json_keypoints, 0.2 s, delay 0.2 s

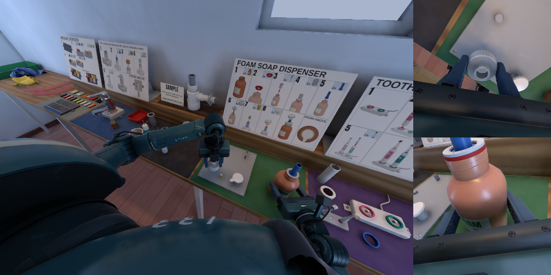R 459 -110 56, 85 46 -27, 48 -88 1, 75. L 418 163 68, 1 -1 -100, 46 -89 2, 48. Base. Camera 102 37 548, 64 32 -69, 45 -89 0
{"right": {"points": [357.1, -165.3, 88.0, 435.9, -68.3, 55.6, 481.7, -152.0, 56.6]}, "left": {"points": [417.0, 164.5, 188.2, 433.6, 132.7, 68.8, 402.2, 193.0, 67.7]}, "base": [0.0, 0.0, 0.000]}

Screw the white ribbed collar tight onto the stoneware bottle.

{"right": {"points": [357.2, -165.2, 87.5, 438.3, -72.6, 54.7, 479.3, -147.8, 55.7]}, "left": {"points": [427.2, 88.1, 248.1, 446.9, 64.5, 128.5, 407.8, 108.0, 127.8]}}
